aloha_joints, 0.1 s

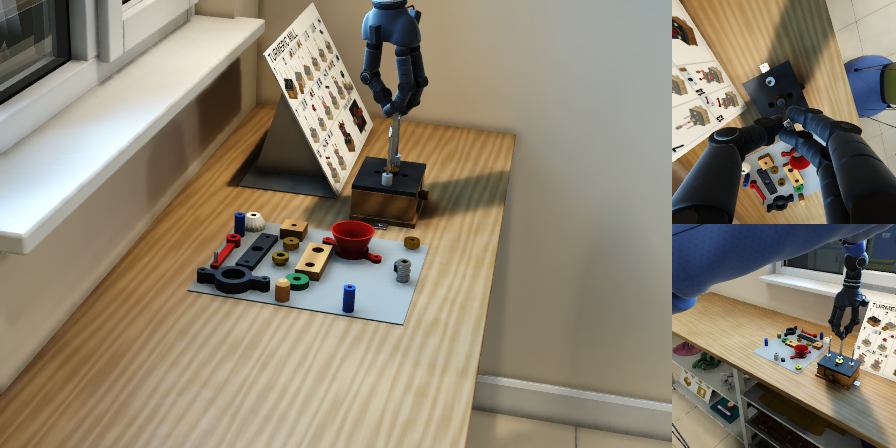R joints 116 37 -124 100 -74 21 -11, 768 -272 203, -10 -2 -99, -93 36 9, 0, tips 0 -9 176, 15 12 178, -15 4 175. Torso joints 642. Base. Camera 261 1483 814, 29 -86 -42, -94 -35 6
[2.022, 0.644, -2.158, 1.741, -1.287, 0.373, -0.188, 0.00, 0.000, -0.009, 0.176, 0.015, 0.012, 0.178, -0.015, 0.004, 0.175, 0.642, 0.000, 0.000, 0.000]

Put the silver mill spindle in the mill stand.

[2.018, 0.645, -2.158, 1.743, -1.284, 0.369, -0.186, 0.00, 0.000, 0.002, 0.171, 0.015, -0.003, 0.171, -0.015, 0.000, 0.173, 0.642, 0.000, 0.000, 0.000]
